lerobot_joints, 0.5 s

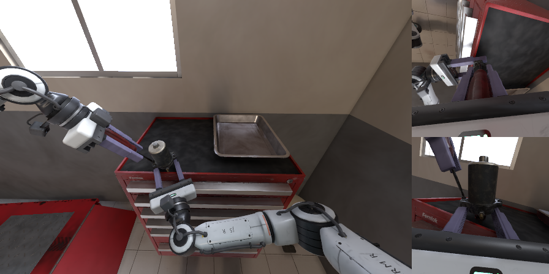R joints 57 3 -101 92 -46 -73 -83, 531 162 32, 90 40 15, 39 -92 9, 55. L joints 131 66 -121 110 -63 61 147, 483 225 108, 29 -44 -85, 92 37 13, 32. Torso joints 360. Camera 159 2 388, 83 2 -56, 2 -100 0
{"right_j1.pos": 57.1, "right_j2.pos": 2.8, "right_j3.pos": -100.6, "right_j4.pos": 92.2, "right_j5.pos": -45.9, "right_j6.pos": -73.4, "right_j7.pos": -83.0, "right_grip.pos": 43, "left_j1.pos": 131.1, "left_j2.pos": 65.5, "left_j3.pos": -120.6, "left_j4.pos": 109.6, "left_j5.pos": -62.7, "left_j6.pos": 61.3, "left_j7.pos": 147.5, "left_grip.pos": 25, "t1.pos": 359.8}

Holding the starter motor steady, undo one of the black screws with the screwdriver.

{"right_j1.pos": 56.9, "right_j2.pos": 2.8, "right_j3.pos": -100.6, "right_j4.pos": 92.1, "right_j5.pos": -46.1, "right_j6.pos": -73.3, "right_j7.pos": -82.9, "right_grip.pos": 35, "left_j1.pos": 130.4, "left_j2.pos": 65.9, "left_j3.pos": -118.6, "left_j4.pos": 109.7, "left_j5.pos": -62.7, "left_j6.pos": 62.6, "left_j7.pos": 137.8, "left_grip.pos": 1, "t1.pos": 360.0}
